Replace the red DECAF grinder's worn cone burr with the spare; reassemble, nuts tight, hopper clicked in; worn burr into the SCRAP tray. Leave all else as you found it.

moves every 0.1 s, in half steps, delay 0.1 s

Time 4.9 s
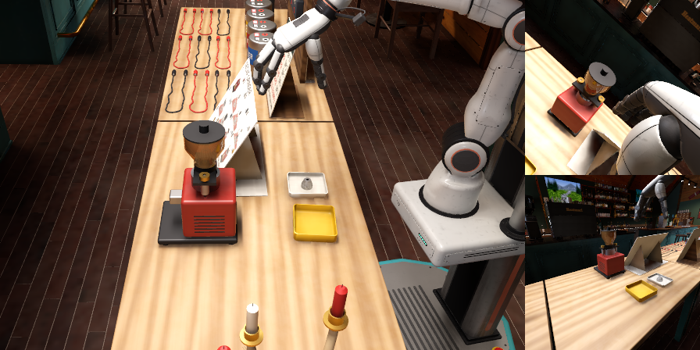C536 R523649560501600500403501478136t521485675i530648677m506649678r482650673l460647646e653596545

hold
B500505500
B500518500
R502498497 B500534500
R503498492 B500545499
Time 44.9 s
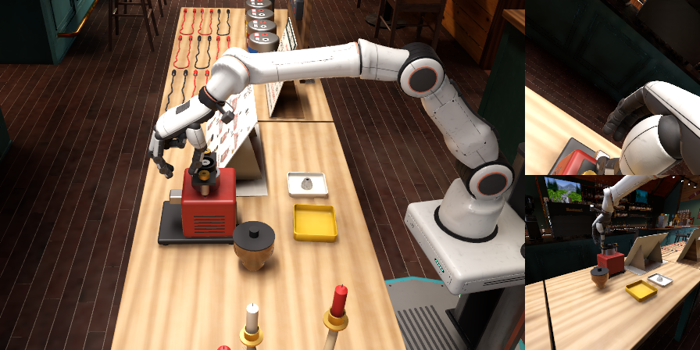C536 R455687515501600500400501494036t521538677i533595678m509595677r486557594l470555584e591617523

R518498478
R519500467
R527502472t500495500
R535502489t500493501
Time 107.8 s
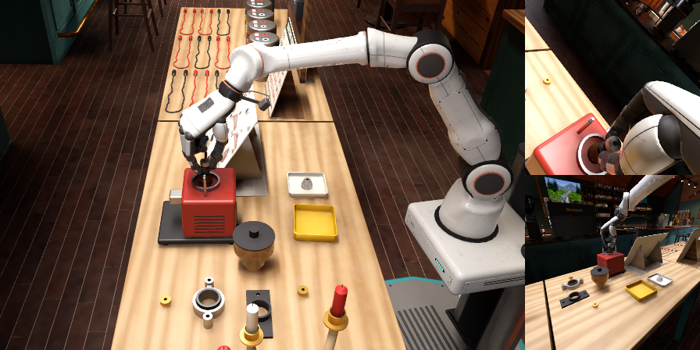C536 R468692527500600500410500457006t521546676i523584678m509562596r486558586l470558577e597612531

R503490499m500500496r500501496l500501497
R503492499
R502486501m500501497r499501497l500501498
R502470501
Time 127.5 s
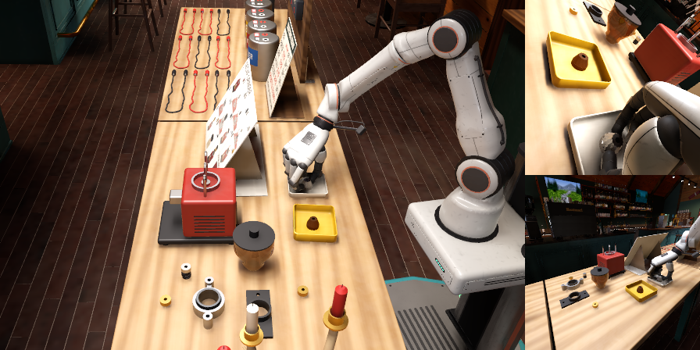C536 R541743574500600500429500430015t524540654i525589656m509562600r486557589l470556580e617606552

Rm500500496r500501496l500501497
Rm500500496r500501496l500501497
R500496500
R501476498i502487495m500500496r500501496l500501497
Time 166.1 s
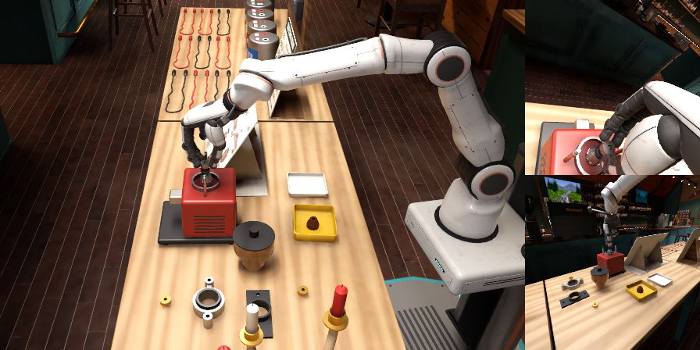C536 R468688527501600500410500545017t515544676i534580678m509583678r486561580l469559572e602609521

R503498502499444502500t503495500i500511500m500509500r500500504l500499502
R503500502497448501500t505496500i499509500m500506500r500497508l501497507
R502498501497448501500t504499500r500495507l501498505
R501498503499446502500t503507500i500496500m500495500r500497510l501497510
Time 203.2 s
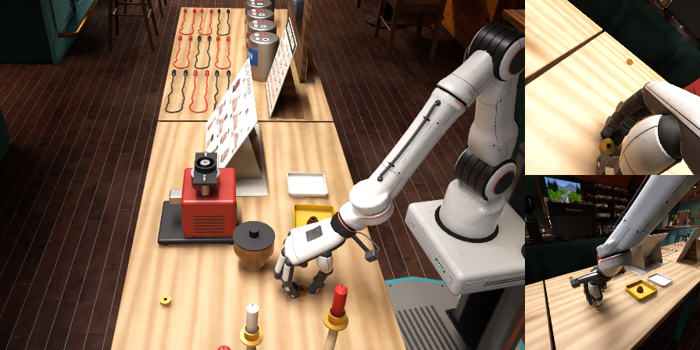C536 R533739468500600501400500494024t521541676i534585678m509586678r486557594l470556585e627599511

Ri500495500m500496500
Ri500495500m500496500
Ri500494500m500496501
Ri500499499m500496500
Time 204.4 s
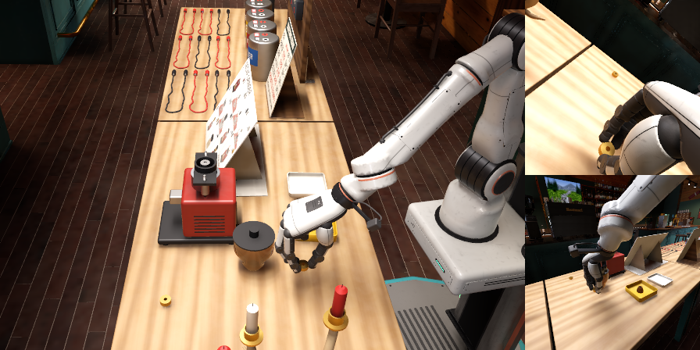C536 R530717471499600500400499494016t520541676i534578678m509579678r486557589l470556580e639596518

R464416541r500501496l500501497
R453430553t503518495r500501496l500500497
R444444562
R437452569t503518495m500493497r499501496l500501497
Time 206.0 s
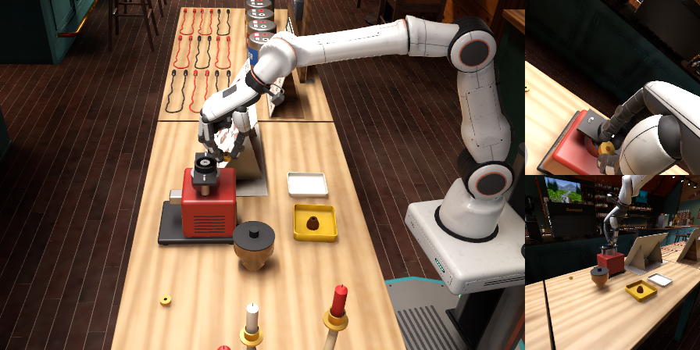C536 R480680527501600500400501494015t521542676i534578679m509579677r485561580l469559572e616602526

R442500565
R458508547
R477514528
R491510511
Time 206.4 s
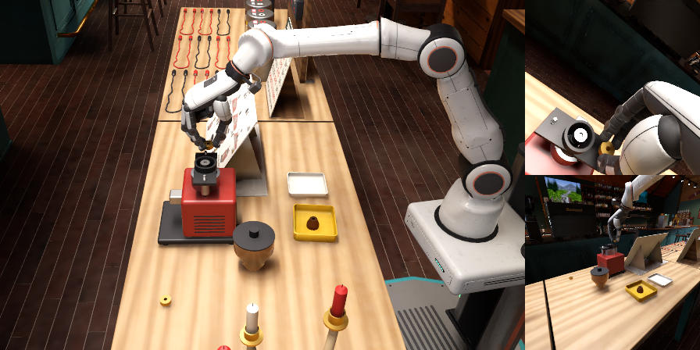C536 R468682540501600499400501494015t521542676i534578679m509579677r485561580l469559572e603608531

R498502503
hold
Ri497487495m500494497
hold
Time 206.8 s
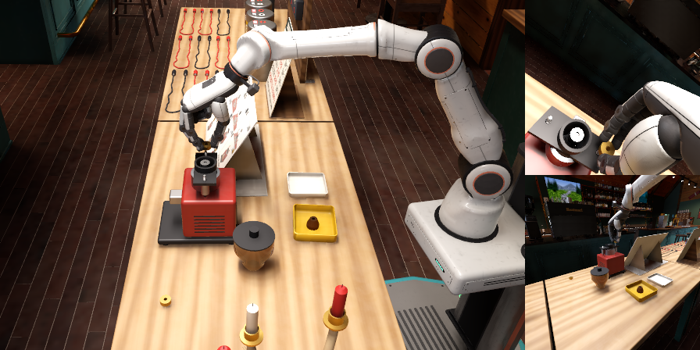C536 R467683541500600500400500494015t521542676i534578679m509579677r485561580l469559572e602609531

R503498499
R504498498
R505498496
hold
hold
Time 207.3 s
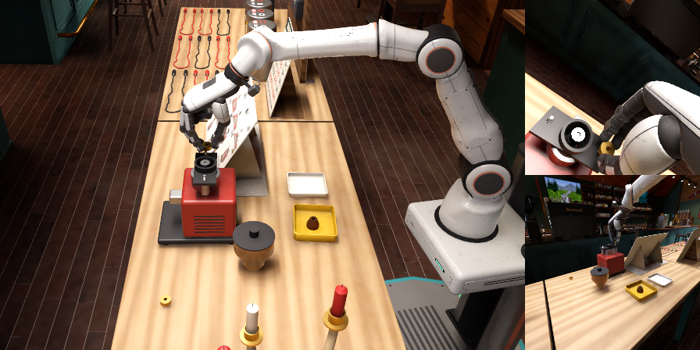C536 R468683540500600500400500494015t521542676i534578679m509579677r485561580l469559572e602609531

hold
R502498501
R498500503
R496502502
hold
R503504499
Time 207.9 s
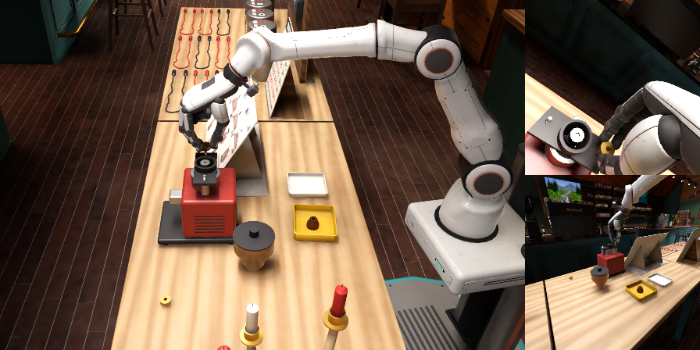C536 R467684541500600500400500494015t521542676i534578679m509579677r485561580l469559572e602609531

R503506499m499494498
R503508499
R502506501
R502510501
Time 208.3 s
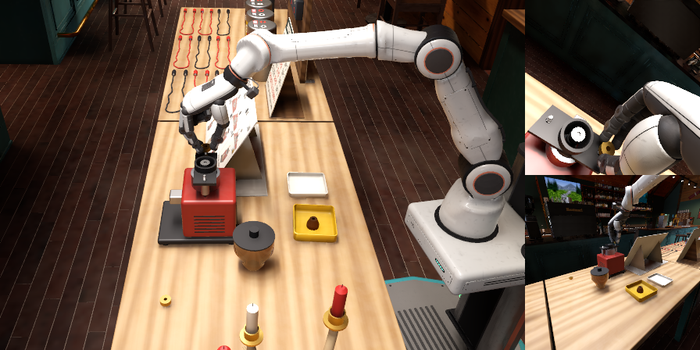C536 R467685541500600500400500494015t520542676i534578678m508579678r485561580l469559572e602609531

R503514499
R503498499
hold
hold
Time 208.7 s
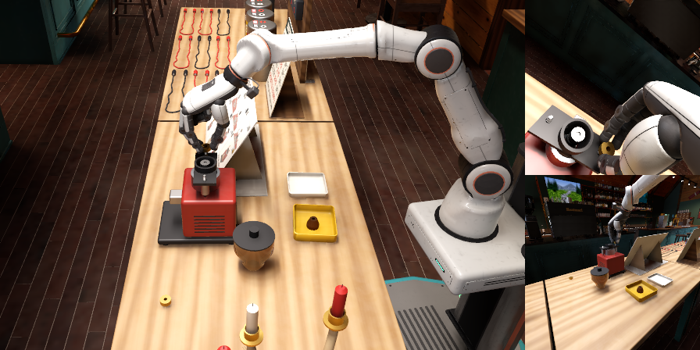C536 R467685541500600500400500494015t520542676i534577678m508579678r485561580l469559572e602609531

hold
hold
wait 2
R503496499
R501494498
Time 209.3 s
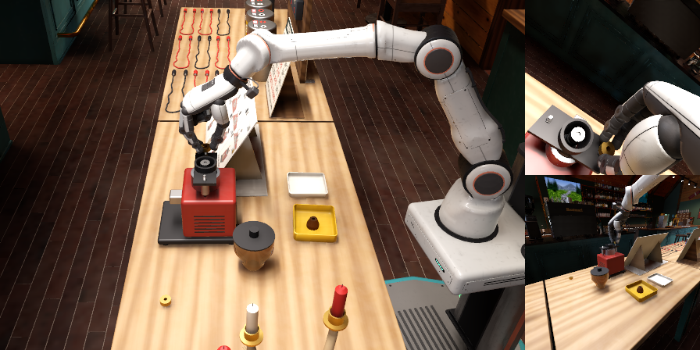C536 R467685541500600500400500494015t520542676i534577678m508579678r485561580l469559572e602609531

hold
R502496497i497487495m500495498
R502502497
R501504498
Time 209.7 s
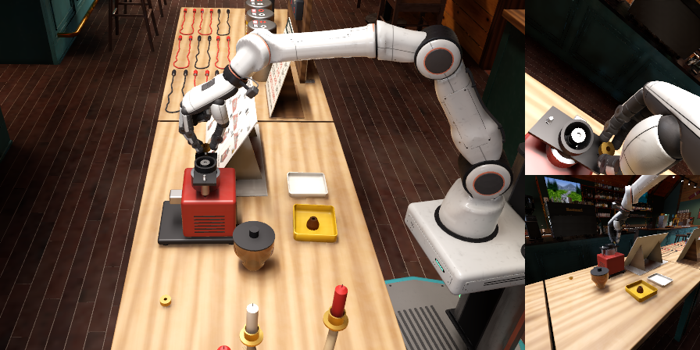C536 R467684540500600500400500494015t520542676i534577678m508579678r485561580l469559572e602609531

R502508501
R502508501
R502508501
R503506499
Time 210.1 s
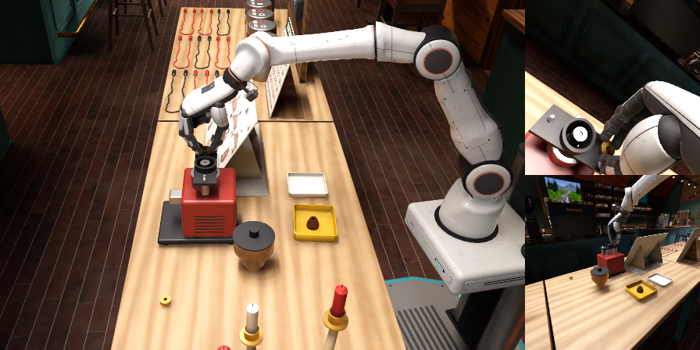C536 R467686540500600500400500494015t520542676i534577678m508579678r485561580l469559572e601609531

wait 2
Rt502510498i499493498m500498499
Rt500501500i500499500m500499500
Rt500499500i500501500m500501500
R501498498t500499500i499502500m500502500
R496480500t500499500i499503500m500503500
R483464497t500498500i500503500m500503500
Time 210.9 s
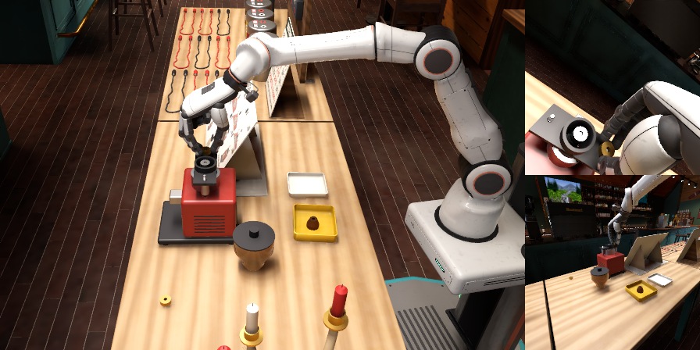C536 R467687540500600500400500494019t520539677i534578678m508580678r485561580l469559572e601610531

R450472485t501494500i500511500m500512500r500499502l500499502
R428498476i500515500m500514500r500499505l500499505
R449526484t501497500r500498505l501498504
R484530499t501502500m501505500r500498509l501498508
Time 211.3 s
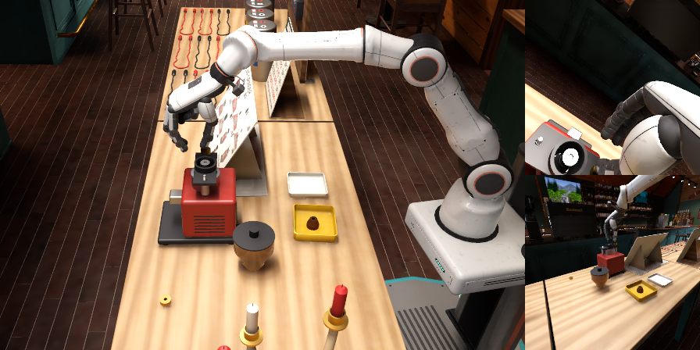C536 R457683537501600500400501494035t520533677i533588678m508590678r485560582l468558574e592616531

R509518508t501504500r500499506l501499505
R516504512t500503500r500501505
R515500526t499500500r500500503l501500502
R516502538l501500502
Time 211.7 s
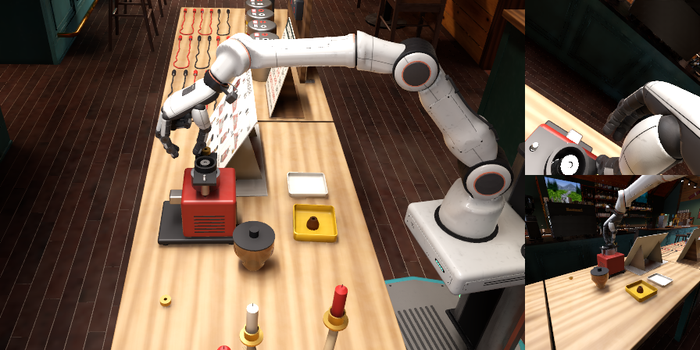C536 R456687538500600500400500494034t523540676i533595678m509595678r486559590l469557581e591617531

R526502538t496493501r500499502
R535502520t495489502r500499502l501499502
R535502494t496485503
R528502470t500483504r500499501
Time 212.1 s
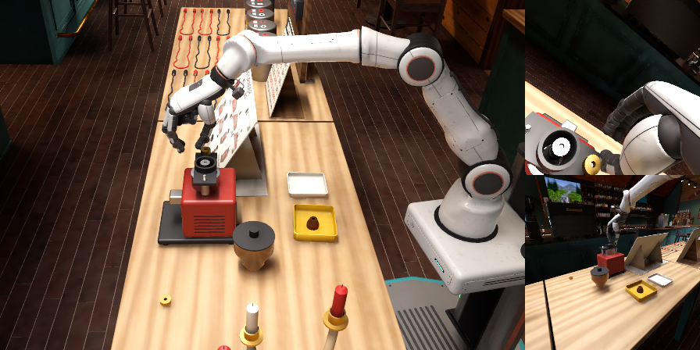C536 R459687544499600500400499494026t519548674i533595678m509595678r486558593l470556584e595614533

R513502456t504484503
R504502453t511488503
R513486468t515498501
R520470491t513508500
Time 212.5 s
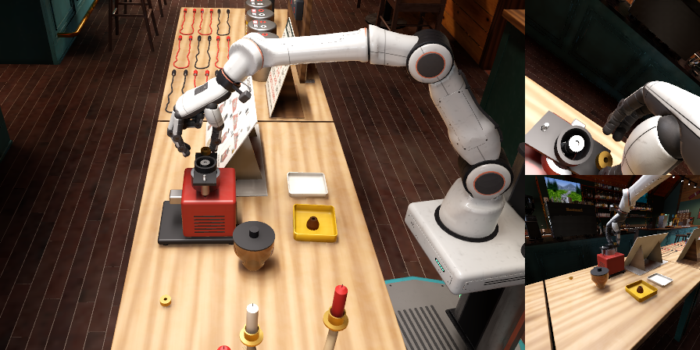C536 R463687538500600500400500494051t513523678i533595678m509595678r486557594l470555585e597612531

R481472504t504509499
R433496501t499510499
R441522500t496508499
R479530503
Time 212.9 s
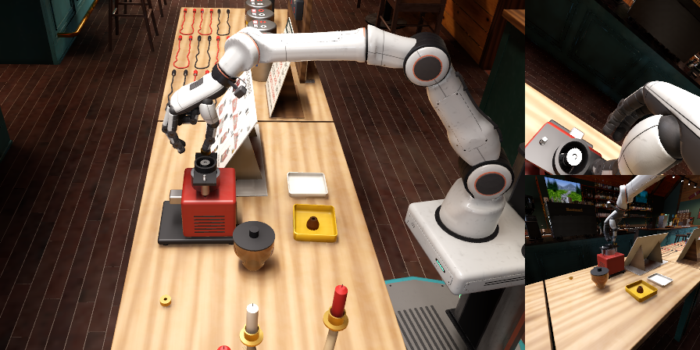C536 R457683537500600500400500494041t524533677i533595678m509595678r486557594l470555585e593615531

R509518508
R517504511
R516500524
R514500537
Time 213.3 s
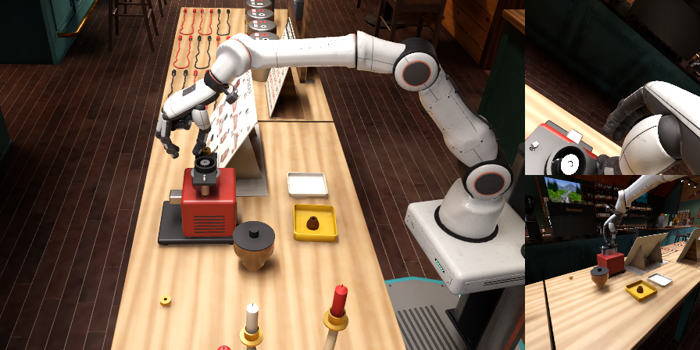C536 R456687538500600500400500494033t523541676i533595678m509595678r486557594l470555585e591617531

R523500535t496492501
R535502520t495489502
R536502495t497485503
R528502470t500483503
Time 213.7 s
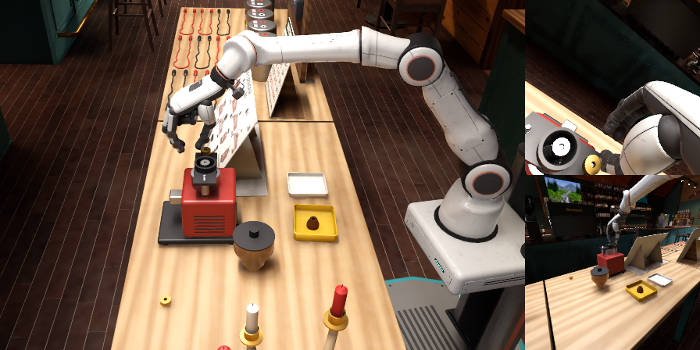C536 R460687544499600500400499494026t519548675i533595678m509595678r486557594l470555585e595614533

R510504454t505486502
R499502452t511491502
R510486469t514501501
R519470493t511509500
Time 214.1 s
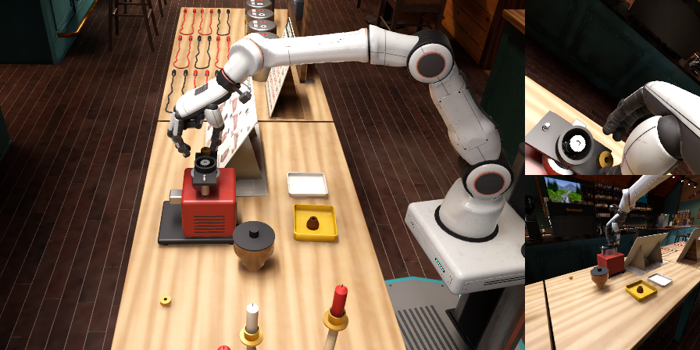C536 R463687538500600500400500494051t515523678i533595678m509595678r486557594l470555585e597612531

R479472503t503509499
R433494501t498508499
R441522500t496506499
R479532503
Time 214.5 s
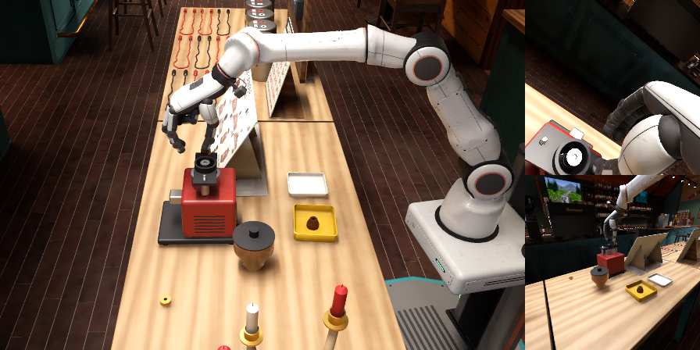C536 R457683537500600500400500494040t524534677i533595678m509595678r486557594l470555585e593615531

R507520507
R517506511t500501500
R516500524
R514500537
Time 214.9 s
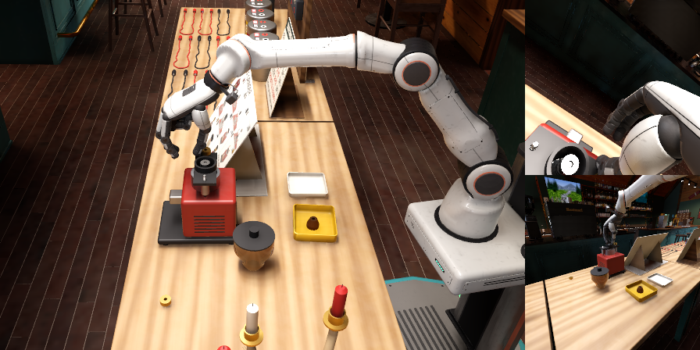C536 R456687538500600500400500494033t523541676i533595678m509595678r486557594l470555585e591617531

R523500535t496493501
R535502520t494489502
R535502494t495484503
R526502469t499482503
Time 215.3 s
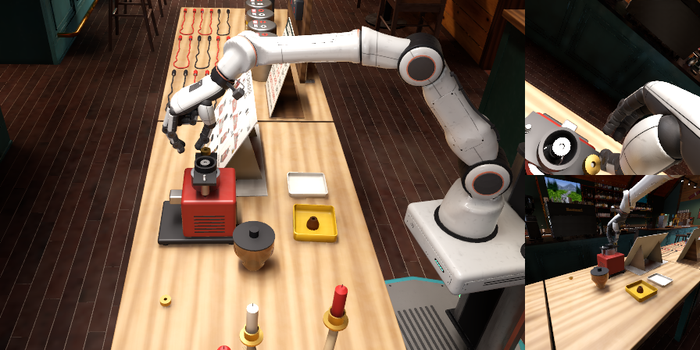C536 R460687544499600500400499494025t520549674i533595678m509595678r486557594l470555585e595614533

R512504455t504485503
R501502453t511490502
R510486469t514500501
R519470493t512508500
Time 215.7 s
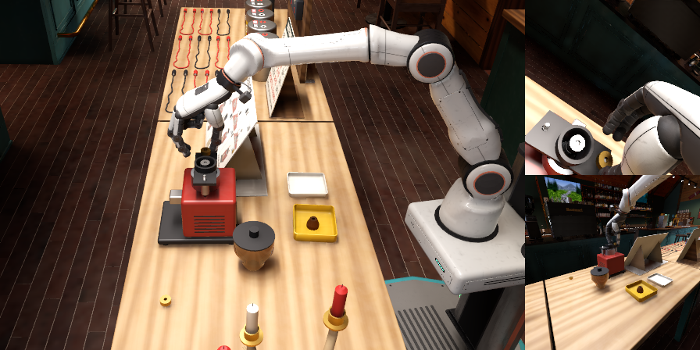C536 R463687538500600500400500494051t514523678i533595678m509595678r486557594l470555585e598612531

R479472503t504509499
R432494500t499508499
R439524499t497507499
R479534503
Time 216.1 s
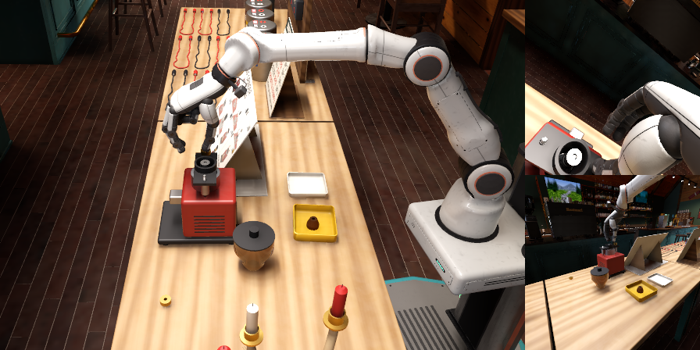C536 R457683537500600500400500494040t524534677i533595678m509595678r486557594l470555585e593615531

R509520508
R517504511
R514500523t499500500
R513500536
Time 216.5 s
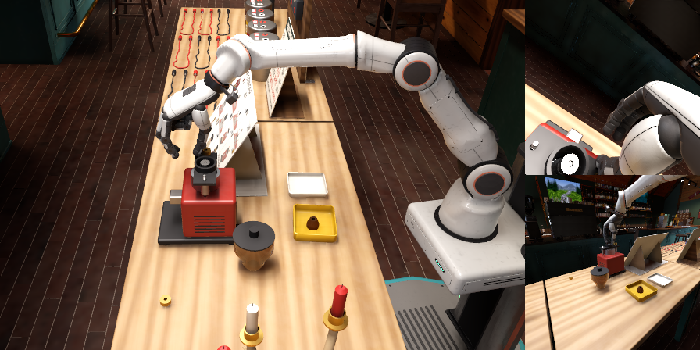C536 R456687538500600500400500494033t523541676i533595678m509595678r486557594l470555585e591617531

R523500535t495493501
R535502520t495489502
R535502494t496485503
R526502469t500484503
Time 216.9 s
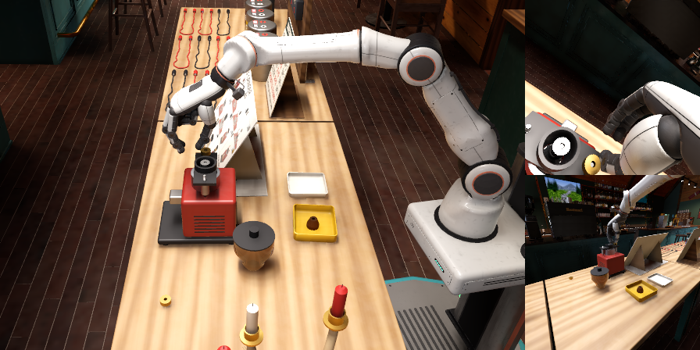C536 R460687544499600500400499494027t519547675i533595678m509595678r486557594l470555585e595614533

R512504455t504487502
R501502453t510491502
R510486469t514501501
R518468490t512509500
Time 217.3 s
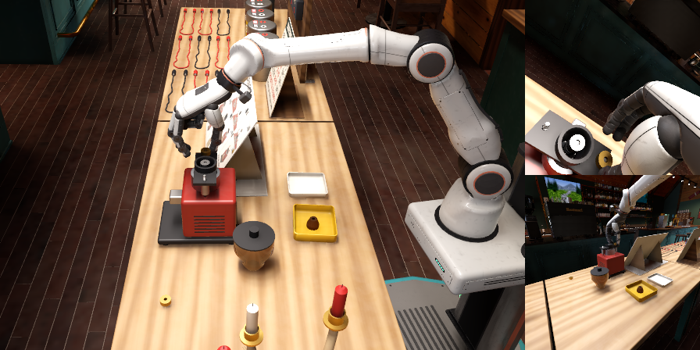C536 R463687538500600500400500494050t514524678i533595678m509595678r486557594l470555585e598612531

R480472502t505509499
R432490500t499507499
R440506498t497506499
R479502499
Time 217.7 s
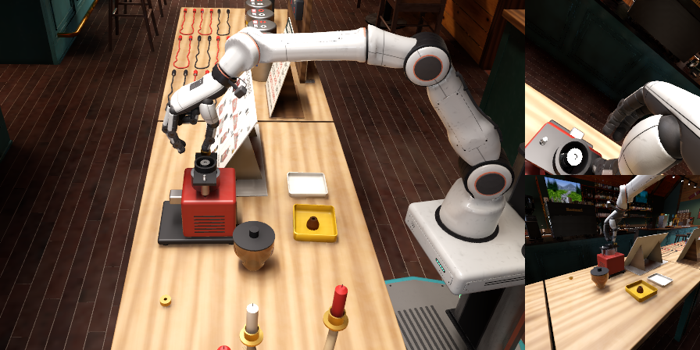C536 R457682537500600500400500494040t524534677i533595678m509595678r486557594l470555585e593615531

hold
hold
hold
hold
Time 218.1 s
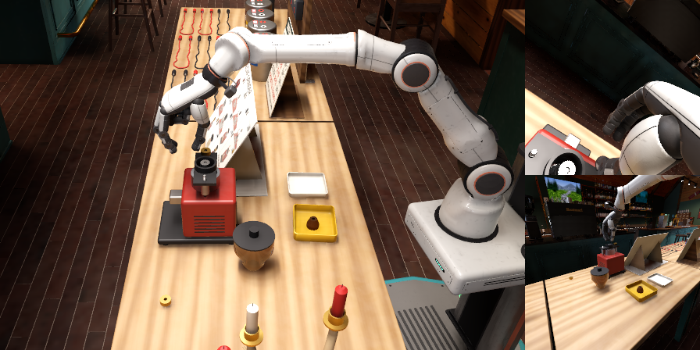C536 R455683537500600500400500494036t522538677i533595678m509595678r486557594l470555585e590618531

R500500500
hold
R500500500
hold
